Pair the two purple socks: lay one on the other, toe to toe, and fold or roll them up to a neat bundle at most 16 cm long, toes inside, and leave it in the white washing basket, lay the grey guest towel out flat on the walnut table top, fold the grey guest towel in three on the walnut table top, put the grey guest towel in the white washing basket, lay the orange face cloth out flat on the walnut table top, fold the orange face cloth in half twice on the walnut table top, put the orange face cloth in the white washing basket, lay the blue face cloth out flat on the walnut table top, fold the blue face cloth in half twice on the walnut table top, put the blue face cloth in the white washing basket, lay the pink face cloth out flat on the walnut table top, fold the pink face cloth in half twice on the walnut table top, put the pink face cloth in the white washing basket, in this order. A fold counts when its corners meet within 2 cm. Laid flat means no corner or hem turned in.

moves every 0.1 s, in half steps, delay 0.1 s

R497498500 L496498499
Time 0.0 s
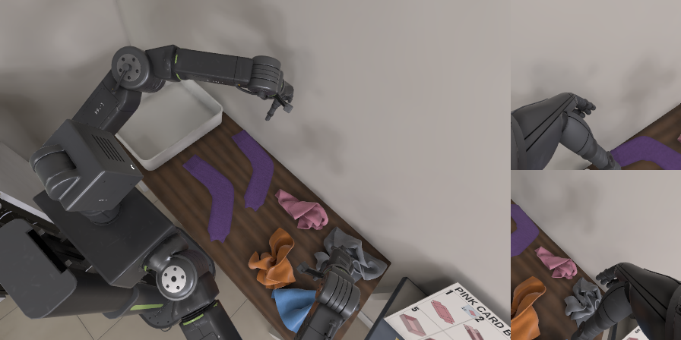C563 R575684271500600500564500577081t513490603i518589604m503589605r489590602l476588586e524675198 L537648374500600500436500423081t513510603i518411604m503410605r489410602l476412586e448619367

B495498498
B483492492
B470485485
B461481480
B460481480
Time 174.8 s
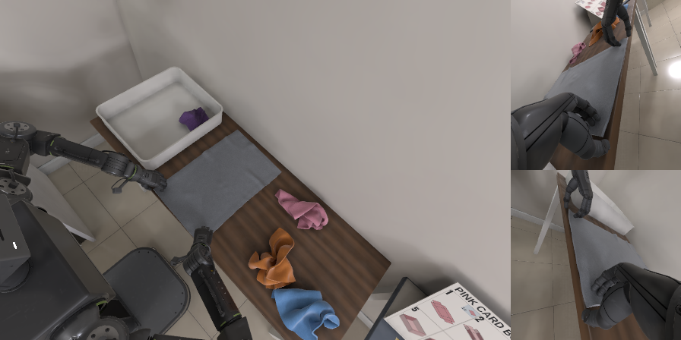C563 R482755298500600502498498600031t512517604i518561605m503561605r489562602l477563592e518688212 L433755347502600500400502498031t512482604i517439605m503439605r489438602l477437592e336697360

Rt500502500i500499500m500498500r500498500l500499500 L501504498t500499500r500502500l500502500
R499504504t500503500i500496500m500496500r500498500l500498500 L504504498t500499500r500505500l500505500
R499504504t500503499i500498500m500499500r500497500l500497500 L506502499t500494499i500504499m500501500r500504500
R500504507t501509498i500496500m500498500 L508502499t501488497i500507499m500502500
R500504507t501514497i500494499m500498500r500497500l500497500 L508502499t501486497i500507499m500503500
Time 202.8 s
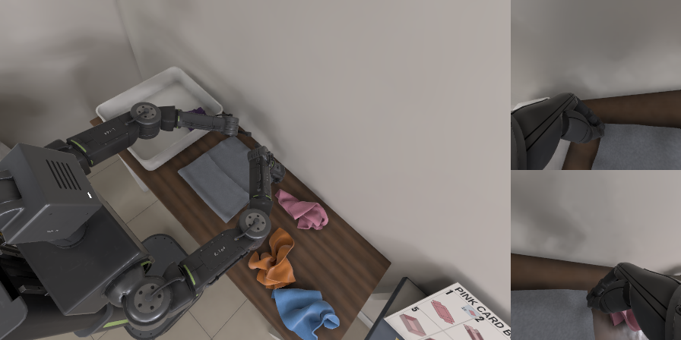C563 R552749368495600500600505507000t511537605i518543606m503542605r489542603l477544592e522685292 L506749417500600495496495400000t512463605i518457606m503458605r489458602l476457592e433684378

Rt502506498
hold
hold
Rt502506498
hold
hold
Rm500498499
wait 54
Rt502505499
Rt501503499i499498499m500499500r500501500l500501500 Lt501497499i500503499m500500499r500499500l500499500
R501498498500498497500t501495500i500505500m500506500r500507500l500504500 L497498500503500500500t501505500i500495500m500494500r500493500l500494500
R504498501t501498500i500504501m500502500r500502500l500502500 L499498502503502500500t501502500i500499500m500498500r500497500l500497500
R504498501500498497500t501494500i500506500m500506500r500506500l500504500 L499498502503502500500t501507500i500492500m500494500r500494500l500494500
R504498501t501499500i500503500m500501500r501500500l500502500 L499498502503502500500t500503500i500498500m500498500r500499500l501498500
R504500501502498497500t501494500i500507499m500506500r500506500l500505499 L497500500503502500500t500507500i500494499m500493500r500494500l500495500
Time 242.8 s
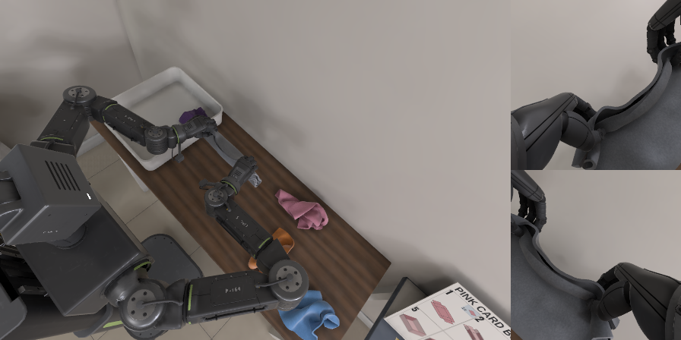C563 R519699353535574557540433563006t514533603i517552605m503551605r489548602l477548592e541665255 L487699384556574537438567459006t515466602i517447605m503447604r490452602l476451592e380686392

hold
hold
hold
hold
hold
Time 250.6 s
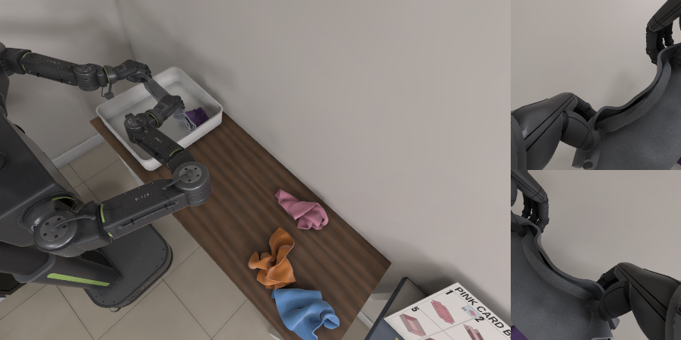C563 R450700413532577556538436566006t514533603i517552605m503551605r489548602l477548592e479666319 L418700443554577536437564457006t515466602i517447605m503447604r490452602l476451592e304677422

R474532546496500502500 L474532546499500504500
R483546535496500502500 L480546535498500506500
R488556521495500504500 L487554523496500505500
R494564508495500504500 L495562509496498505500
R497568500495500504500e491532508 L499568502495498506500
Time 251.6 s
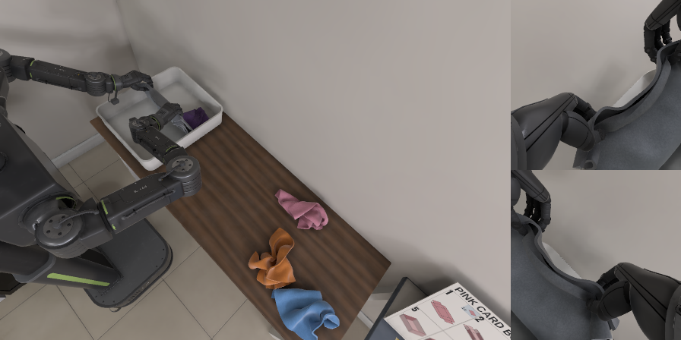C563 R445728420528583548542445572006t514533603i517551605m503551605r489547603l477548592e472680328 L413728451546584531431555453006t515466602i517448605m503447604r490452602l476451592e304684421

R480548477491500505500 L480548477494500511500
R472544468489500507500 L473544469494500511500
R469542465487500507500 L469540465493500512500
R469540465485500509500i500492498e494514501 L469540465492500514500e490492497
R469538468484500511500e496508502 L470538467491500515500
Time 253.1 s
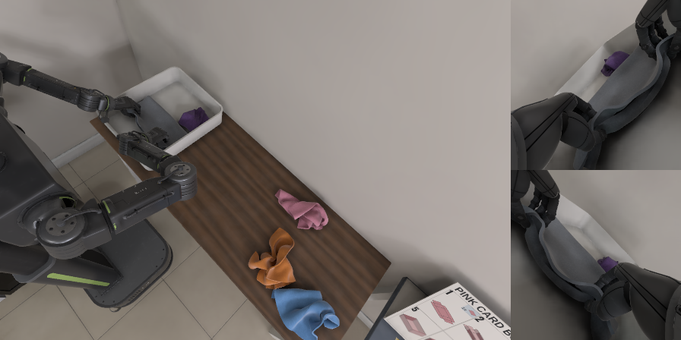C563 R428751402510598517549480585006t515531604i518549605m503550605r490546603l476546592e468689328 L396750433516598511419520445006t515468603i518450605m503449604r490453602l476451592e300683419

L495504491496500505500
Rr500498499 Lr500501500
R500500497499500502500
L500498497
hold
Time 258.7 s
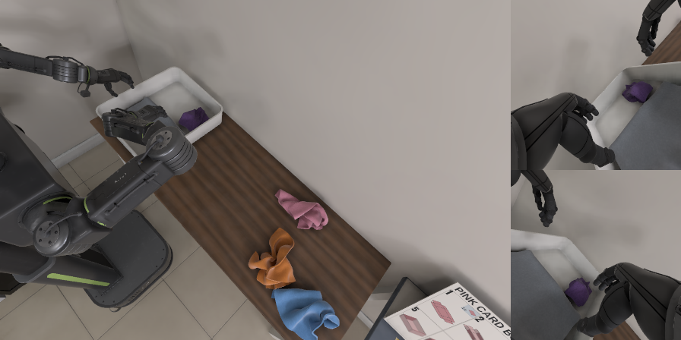C563 R431711399514596524548473584057t512505604i518574605m503574605r490575602l477576591e469643328 L396711434523596515420528447058t512496605i518426606m503425605r489425602l477426592e291670416

B501493500
B503482499
B504470499
B506459499
B507449499
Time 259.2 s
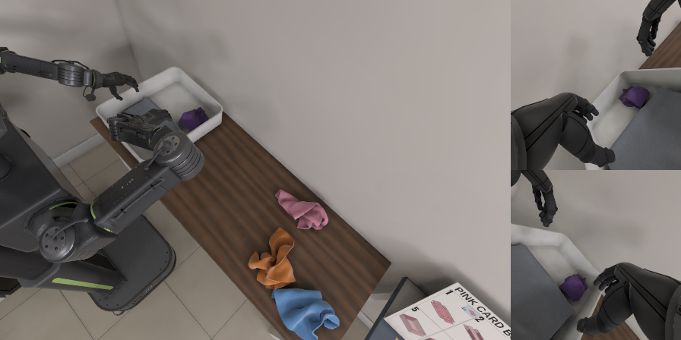C563 R443711391514596523548473583057t512505604i518574605m503574605r490575602l477576591e479643320 L408711425523596515420528447058t512496605i518426606m503425605r489425602l477426592e302670410

B508442498
B509438498
B509437498
B509438498
B508443498
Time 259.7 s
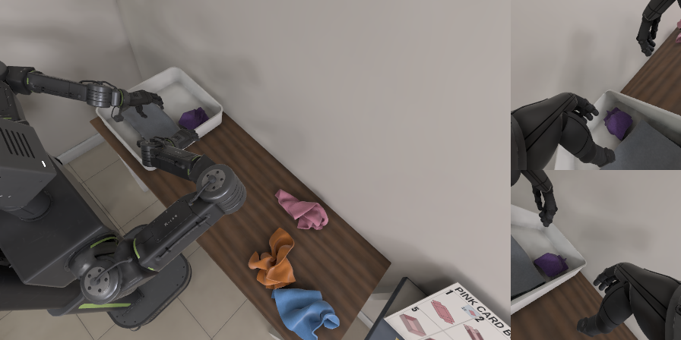C563 R472711370514596524549473583057t512505604i518574605m503574605r490575602l477576591e506643300 L437711405523596515420527447058t512496605i518426606m503425605r489425602l477426592e329670390

B507449499
B506458499
B505469499
B503482499
hold
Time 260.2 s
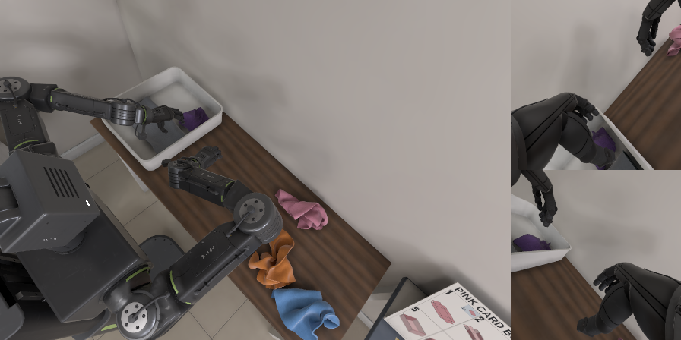C563 R487711359514596524549472583057t512505604i518574605m503574605r490575602l477576591e522643288 L452711394523596515419527448058t512496605i518426606m503425605r489425602l477426592e346670379

R493500502
hold
hold
hold
R514500485
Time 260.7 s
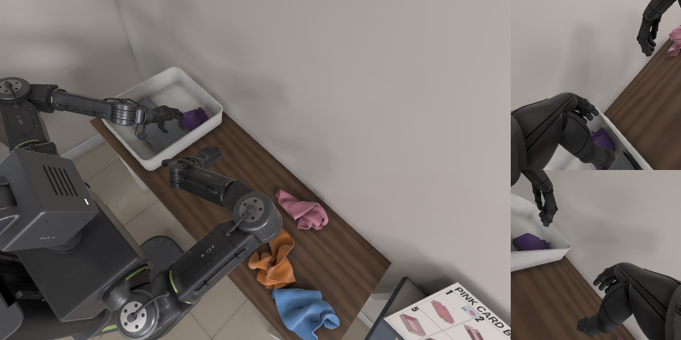C563 R486711360514596523549473583057t512505604i518574605m503574605r490575602l477576591e522643288 L451711395523596515419527448058t512496605i518426606m503425605r489425602l477426592e346670379

R525500474499502502500e511488478
R547502455499504502500e528486453
R567506438498506503500i500499500m500499500r500499500e539486432
R581510423496508502500e551496413
R585512414495510504500t500501500l501498501e548500403
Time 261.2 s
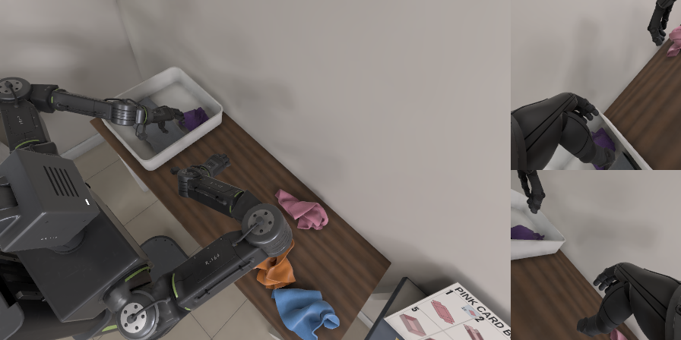C563 R498713348514597521552475581057t512504604i518574605m503574605r490574602l477576591e529641277 L451711395523596515419528448058t512496605i518426606m503425605r489425602l477426592e346670379

R584514413495510504500e544506398
R579516412494510505500r500499500l500499500e538506393
R576520412494510505500e532514394
R574520413494510505500t500502500i500499500e528524386
R571522413494512505500t500501500m500499500l499503499e526542379
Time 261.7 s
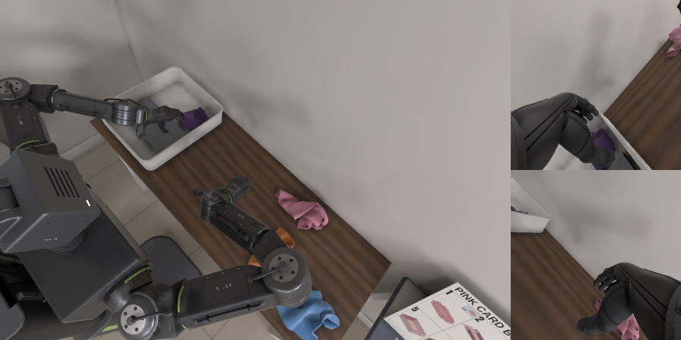C563 R514717331511598517558479579055t512506604i518573605m503574605r490573602l477572592e538644252 L451711395523596515419528448058t512496605i518426606m503425605r489425602l477426592e346670379

R568524411492512504500m501500500r500499500l499502499e520560374
R562526409492512504500m500499500e511570370
R554528405492512504500t500501500i500499500m500500501l500501499e497568375
R544532398492512507500m500499500e481570373
R536536392492514507500r500499500e469562371
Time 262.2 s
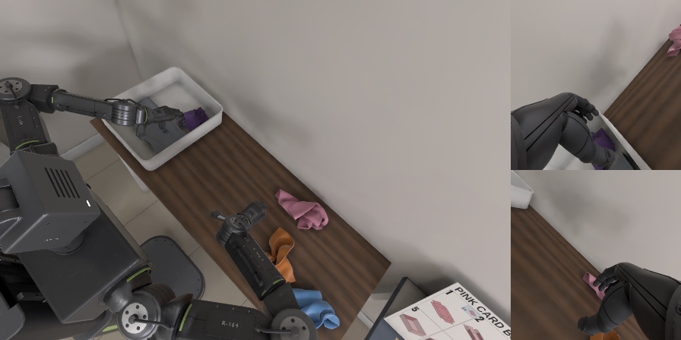C563 R528723311509599511566486574053t512507604i518572605m503573606r490573602l478571593e539658223 L451711395523596515419527448058t512496605i518426606m503425605r489425602l477426592e346670379

R532538389492514507500m500498500e457558372
R530538387492514507500t500501500m499500500l499502499e443546379
R529538389491514508500i500499500m500499500
R528538391491514508500t500501500r500499500l499502499
R528536393492514507500
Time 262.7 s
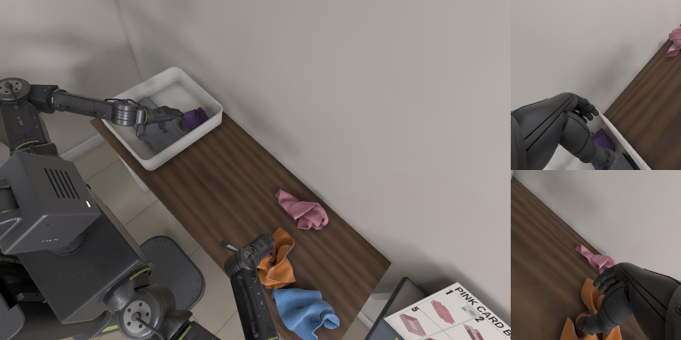C563 R535732284503600504575495566051t512508604i518571605m503571605r490571602l478570593e527669196 L451711395523596515419528448058t512496605i518426606m503425605r489425602l477426592e346670379

R526532399492512507500
R520524420494510505500
R512516444495508504500
R507508470
R502504487
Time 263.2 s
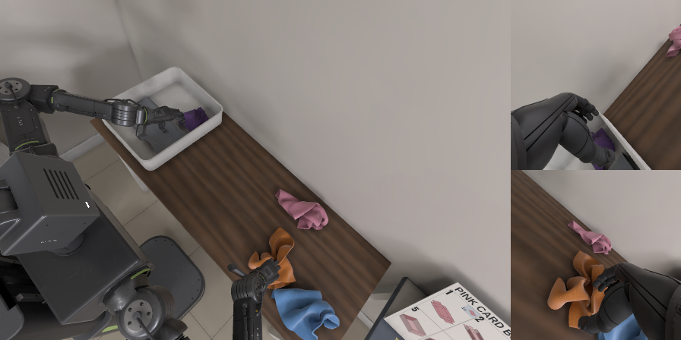C563 R539737270500600500579500562051t512508604i518571605m503571605r490571602l478570593e514672182 L451711395523596515419527448058t512496605i518426606m503425605r489425602l477426592e346670379

hold
hold
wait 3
R499498502
hold
hold
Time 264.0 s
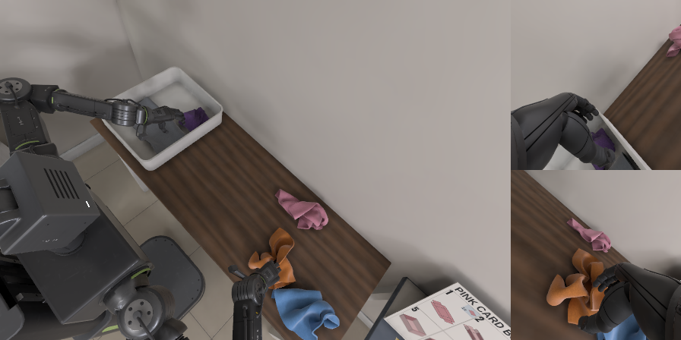C563 R539737270500600500579500561051t512508604i518571605m503571605r490571602l478570593e514672182 L451711395523596515419527448058t512496605i518426606m503425605r489425602l477426592e346670379

hold
R494504495500502500500t500501500r500499500
R490510490501506498500t500506500i500497500m500499500r500496500l499499499
R486522482501512498500t500503500m500498500r500498500l499504499e500492500
R484530478502518497500t500502500i500498500m500499500r500495500l499499498e503490502
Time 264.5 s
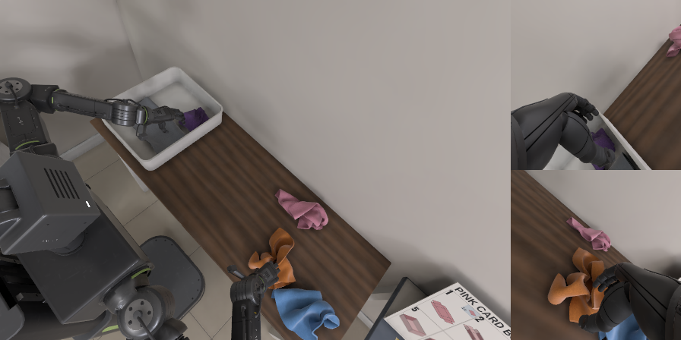C563 R538739268501600500582499558045t512511604i518569605m503570605r490568602l477570593e513672182 L451711395523596515419527448058t512496605i518426606m503425605r489425602l477426592e346670379

R484536478502516497500t500507500i500496500m500497500l500498498e508488506
R488540483501512498500t500504500i500495500m500495500r500496500l500501499e513494510
R493542490t500503500i500495500m500495500l500498500e520496517
R498544496t500501500m500495500r500498500l500496500e526500522
R501542498t500503500m500499500r500496500l500493500e526500522
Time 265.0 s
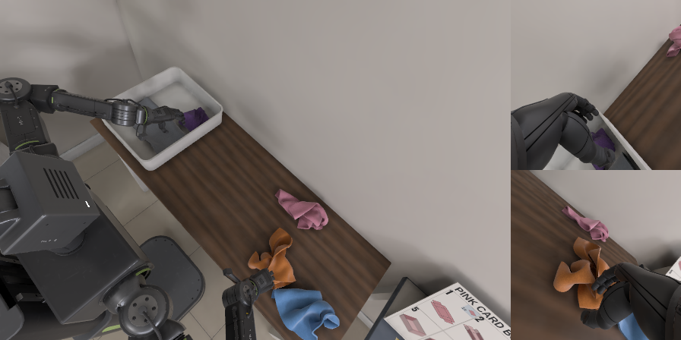C563 R536748265502600501586498552035t513516604i517563605m504564605r490564602l477566592e517670185 L451711395523596515419527448058t512496605i518426606m503425605r489425602l477426592e346670379

R500536500t501509499i500496500m500499500r500495500l500495500
R503530502t500502500i500499500m500499500r500497500l500498500
R505524504t500497500m500499500r500502500l500502500
R509520504i500502500
R511518506i500503500r500505500
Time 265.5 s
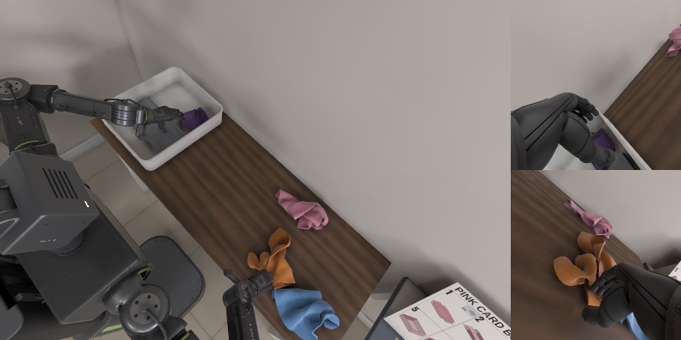C563 R537753266503600501586497552030t513517604i517558604m504560603r490559601l477564592e521671189 L450711394523596515419528448058t512496605i518426606m503425605r489425602l477426592e346670379

R512518504i500505501m500502502
R512516504i501506501m500503503r499506501
Ri501507502m500504504r499507502
Ri501509502m499506504r499508502
Rr500509502
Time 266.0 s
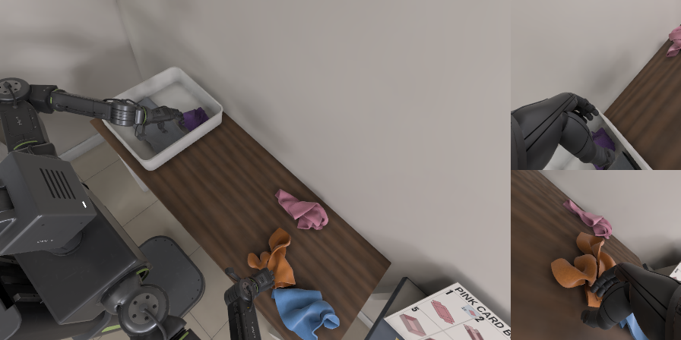C563 R538753267503600502586496552031t513516604i517560605m503561604r489561602l477564592e522671190 L450711394523596515419528448058t512496605i518426606m503425605r489425602l477426592e346670379

Ri500510501m499506504r500509502
Rm500506504r500509501
Ri501510501m500506504r500509501
R504512498m500506504
R504508498i501510500
R504500498m500506503
R504490498m500505503
R504484498
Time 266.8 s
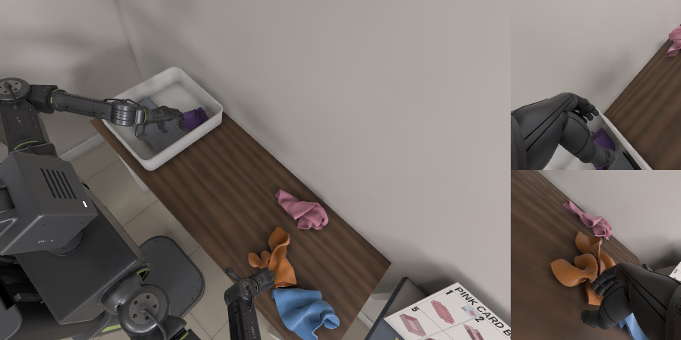C563 R538752267503600501586497552036t513516604i518566605m503564606r490566602l477564592e521671189 L450711395523596515419528448058t512496605i518426606m503425605r489425602l477426592e346670379

R504478498500502503500i499502500m500502501r499502501
R501478498503502500500i499500500m499500500r499500500
R502478497502506497500t500501500i499502500m500495498r500499500l500499500
R506482495504512491500t500506499i500497499m500492497r501492499l500497500
R511484496508518486500t500499500i500495500m501498498r501496499l500502500
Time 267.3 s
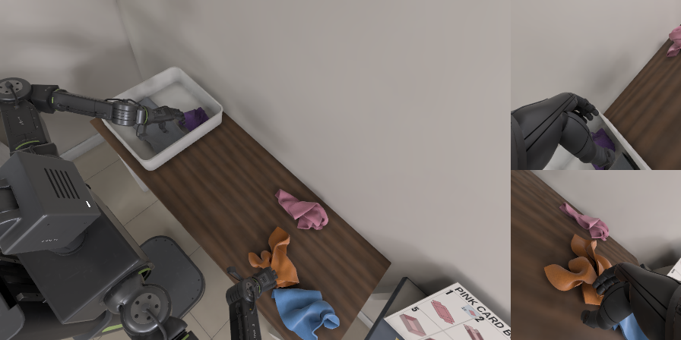C563 R539748267503600502587496550037t513517604i517569605m503564607r489568603l477563592e519670187 L451711395523596515419528448058t512496605i518426606m503425605r489425602l477426592e346670379

R515488494510524480500i500495500
R516490495510528477500t500499501i500501501m500499500r500499500l500501500
R514494495508524479500t500500501i500501500m500498500
R510496497506518485500t500499500i500499500m499500500r499500500l500500499
R504498498503510490500m500503500r500501500l500502500
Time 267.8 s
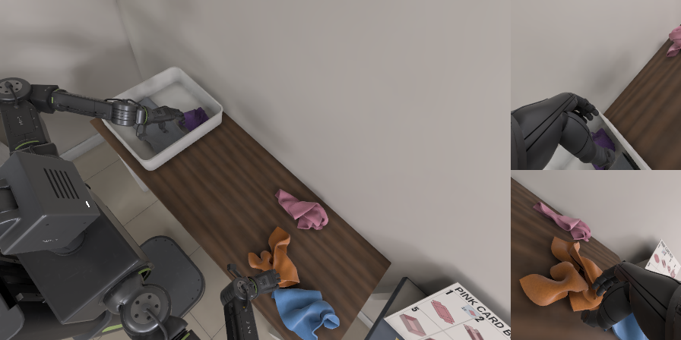C563 R543746266518598507592480533034t513517605i518566605m503561605r490563602l477564592e521671189 L451711395523596515419527448058t512496605i518426606m503425605r489425602l477426592e346670379

Ri500498500l500502500
Rt500499500
hold
hold
R500494503502496501500r500501500
R503488510500490503500t500498500i500501500m500501500r500502500l500501500
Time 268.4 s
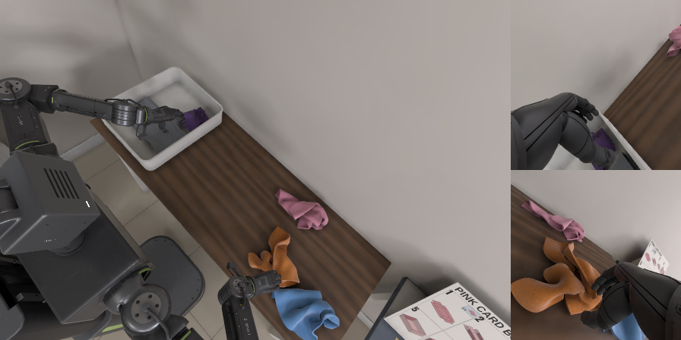C563 R544746266522597507593477530036t512515604i518564605m503564605r490564602l477566592e522671190 L451711395523596515419527448058t512496605i518426606m503425605r489425602l477426592e346670379

R506476519499482504500
R508468529497476508500t500498500i500502500m500502500r500502500l500502500
R509462537497472508500
R510462540497468508500t500499500i500502500m500502500l500502500
R511468538495466506500t500499500r500501500
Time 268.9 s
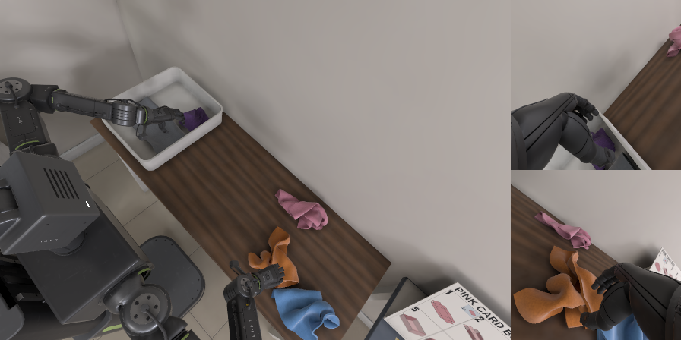C563 R545739273515599508587483547040t512513604i518566605m503566605r490566602l477568592e520670188 L451711395523596515419527448058t512496605i518426606m503425605r489425602l477426592e346670379

R511476538496466505500
R514484538496466505500
R514492538498466506500
R514498538497462508500
R515500539495460506500t500499500r500501500
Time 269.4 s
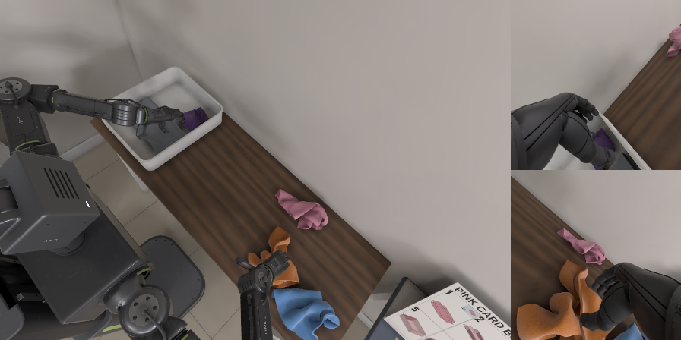C563 R548736281509599508574488567042t512512604i518566605m503567605r490567602l477569592e523669191 L451711395523596515419527448058t512496605i518426606m503425605r489425602l477426592e346670379

R515500539495458504500
R517500540495458504500
R517500540495456504500
R517500540495456504500i500501500m500501500
R518502539495456504500
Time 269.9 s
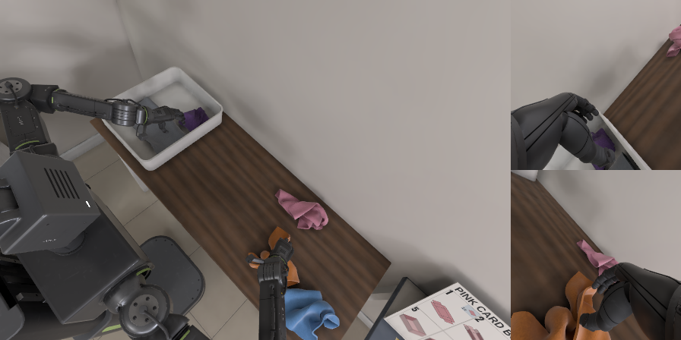C563 R552737290502600505548494587042t512512604i518567605m503567605r490568602l477569592e528669198 L451711395523596515419527448058t512496605i518426606m503425605r489425602l477426592e346670379

R518502539494456501500
R517504538494458501500
R515504536494460501500
R515504536494462501500
R513504535496464499500l500501500
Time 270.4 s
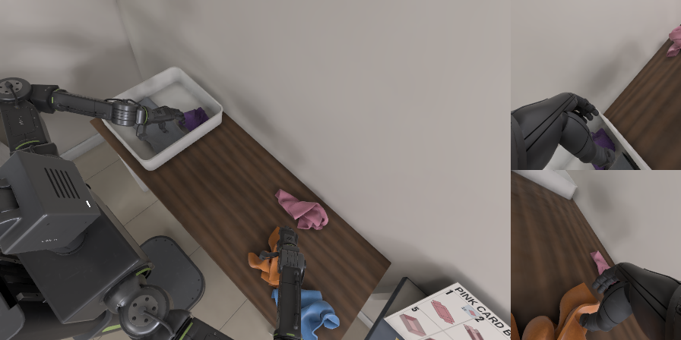C563 R556738298500600501518500598043t512512604i518567605m503568605r490568602l477569592e535670209 L451711395523596515419527448058t512496605i518426606m503425605r489425602l477426592e346670379

R512506534497468500500e523498552
R510506530497472500500
R509506527497476500500
R506508525497480498500
R504510521498486499500
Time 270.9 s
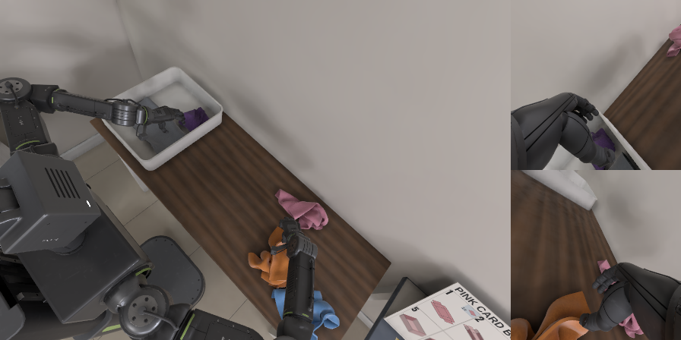C563 R558739306499600498495502600043t512512604i518567605m503568605r490568602l476570592e539670219 L451711395523596515419527448058t512496605i518426606m503425605r489425602l477426592e346670379

R501512518498492499500
R501516516
R499524514
R498532513
R497536510
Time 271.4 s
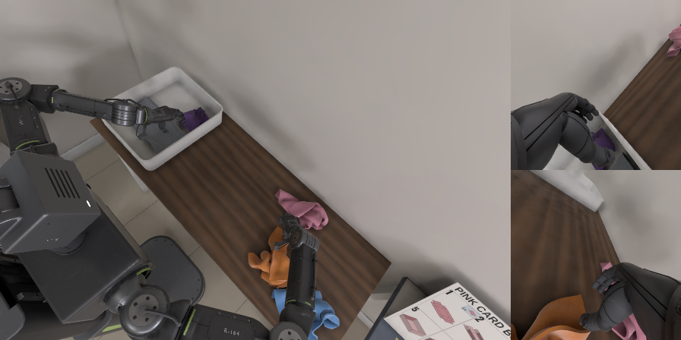C563 R559744310500600496490504599043t512512604i518567605m503568605r490568602l476570592e540672224 L451711395523596515419528448058t512496605i518426606m503425605r489425602l477426592e346670379

R497532508
R498522503
hold
hold
hold
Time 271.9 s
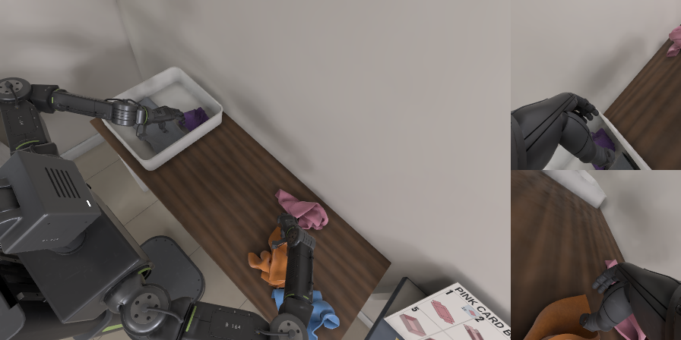C563 R559749311500600496490504599043t512512604i518567605m503568605r490568602l476570592e540674226 L451711395523596515419527448058t512496605i518426606m503425605r489425602l477426592e346670379

R497502500
R497506500
R497514500
R497520500
R496524499
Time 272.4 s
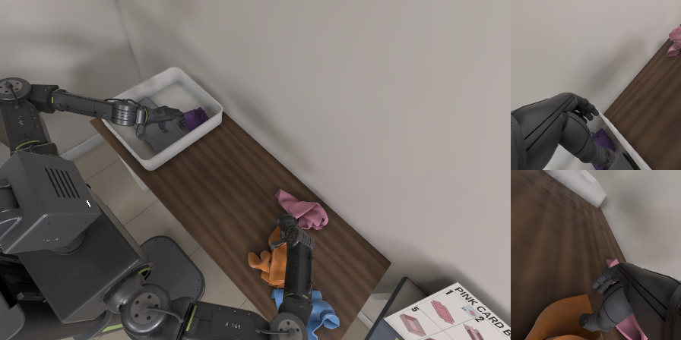C563 R558752312500600496490504599043t512512604i518567605m503568605r490568602l476570592e540675227 L451711395523596515419527448058t512496605i518426606m503425605r489425602l477426592e346670379

R496524499
R496518499
R497512500
R498506499
Rt501500500
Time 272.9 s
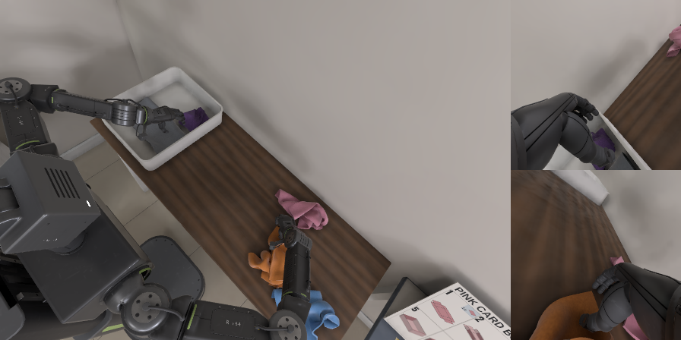C563 R558755312500600496490504599044t512511604i518567605m503567605r490568602l476570592e540677228 L451711394523596515419528448058t512496605i518426606m503425605r489425602l477426592e346670379

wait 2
Rt501501500m500499500l500499500
R498504496t501503500i500497500m500497500r500497500l500498500
R499504494t501504500i500498500m500499500r500494500l500494500
R499506492t501509500i500495500m500498500
R500506490t501514498i500493499m500498499r500496500l500496500
R498506489t501511498l500497500
